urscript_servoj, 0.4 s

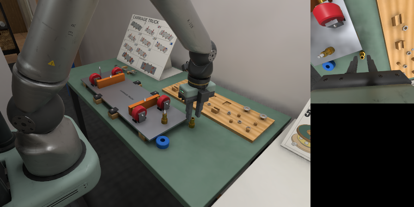R joints 40 25 28 116 -17 43 -79, 469 -133 26, 0 0 -100, 97 -24 0, 28. Torso joints 475. Base. Camera 27 -465 423, 53 65 -55, 78 -62 1
servoj([0.7056, 0.4369, 0.4854, 2.0193, -0.2928, 0.7526, -1.3707])
rq_move(191)
set_torso([0.475])
set_base([0.000, 0.000, 0.0000])

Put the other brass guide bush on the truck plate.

servoj([0.6868, 0.4709, 0.4666, 2.0312, -0.3192, 0.7087, -1.3475])
